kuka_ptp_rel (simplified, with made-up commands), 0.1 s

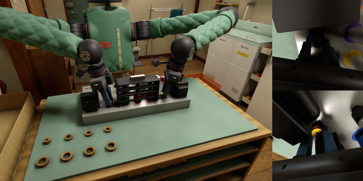R joints 117 40 -116 112 -72 62 -7, 730 -93 83, 8 23 -97, -95 32 0, 23. L joints 110 46 -108 109 113 -74 -52, 727 150 82, -8 -23 -97, -94 33 0, 24. Torso joints 487. Base. Camera 1303 -129 470, -83 22 -51, 25 97 0

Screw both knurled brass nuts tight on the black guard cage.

R: PTP_REL {A1 0.78, A2 -0.31, A3 -0.83, A4 0.54, A5 -1.19, A6 -0.46, A7 6.09}
R: GRIP(14.2)
L: PTP_REL {A1 -0.22, A2 -0.44, A3 0.18, A4 -0.58, A5 0.64, A6 -1.29, A7 -4.96}
L: GRIP(14.2)
